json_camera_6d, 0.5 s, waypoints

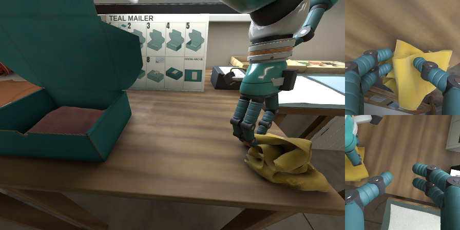R 246 -164 305, -46 75 47, -18 -60 78, 28, tips 0 -23 146, 12 22 147, -12 22 147. L 182 41 265, 12 91 39, 89 -27 37, 30, tips 0 24 145, 12 -23 147, -12 -23 147. Base. Head -12 38. Camera 241, 0 -79 -61
{"right": {"position": [0.246, -0.164, 0.305], "rotation": [-0.867, -0.276, -0.414, -0.181, -0.600, 0.779], "gripper": 0.028, "thumb": [0.000, -0.023, 0.146], "index": [0.012, 0.022, 0.147], "middle": [-0.012, 0.022, 0.147]}, "left": {"position": [0.182, 0.041, 0.265], "rotation": [-0.442, -0.300, 0.845, 0.889, -0.273, 0.368], "gripper": 0.030, "thumb": [0.000, 0.024, 0.145], "index": [0.012, -0.023, 0.147], "middle": [-0.012, -0.023, 0.147]}, "base": [0.000, 0.000, 0.000], "head": [-0.210, 0.662]}

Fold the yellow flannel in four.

{"right": {"position": [0.246, -0.164, 0.305], "rotation": [-0.868, -0.276, -0.413, -0.181, -0.599, 0.780], "gripper": 0.028, "thumb": [0.000, -0.023, 0.146], "index": [0.012, 0.021, 0.146], "middle": [-0.012, 0.022, 0.147]}, "left": {"position": [0.180, 0.043, 0.265], "rotation": [-0.442, -0.300, 0.845, 0.889, -0.273, 0.368], "gripper": 0.019, "thumb": [0.000, 0.019, 0.145], "index": [0.012, -0.017, 0.147], "middle": [-0.012, -0.016, 0.147]}, "base": [0.000, 0.000, 0.000], "head": [-0.211, 0.661]}
